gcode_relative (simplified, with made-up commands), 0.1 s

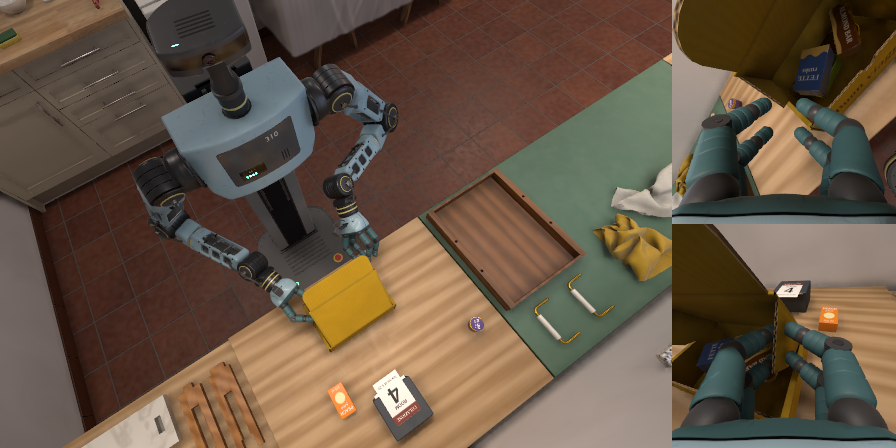R 457 -111 133, 92 31 -25, 29 -95 -12, 0, tips 18 -7 131, 19 7 130, -19 8 131, -19 -7 131. L 399 112 149, 80 -14 -58, -55 -57 -62, 25, tips 18 20 131, 19 -21 131, -19 -20 131, -19 20 131. Base. Camera 671 -71 1104, -39 16 -91, 54 84 -8

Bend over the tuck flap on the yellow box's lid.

T2 G91 G1 X-2.8 Y-7.8 Z4.3 A3.6 B0.3 C-1.5 S24.4
